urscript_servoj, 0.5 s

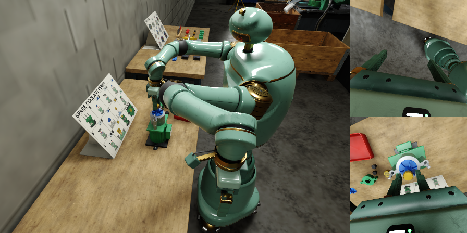R joints 102 2 -89 80 -123 111 50, 468 54 238, 0 0 -100, 14 99 0, 37. L joints 111 14 68 109 25 129 5, 205 580 360, 0 0 -100, 0 -100 0, 110. Torso joints 318. Base. Camera 299 899 853, 7 -78 -63, -99 -10 2
servoj([1.7737, 0.0322, -1.5584, 1.4010, -2.1423, 1.9423, 0.8760]) # right
rq_move(169) # right
servoj([1.9370, 0.2462, 1.1849, 1.9087, 0.4286, 2.2588, 0.0919]) # left
rq_move(0) # left
set_torso([0.318])
set_base([0.000, 0.000, 0.0000])

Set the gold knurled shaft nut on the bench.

servoj([1.6696, 0.0239, -1.4252, 1.4015, -2.3583, 2.1080, 1.9750]) # right
servoj([1.9355, 0.2460, 1.1856, 1.9092, 0.4297, 2.2587, 0.0921]) # left
set_base([0.000, 0.000, 0.0001])
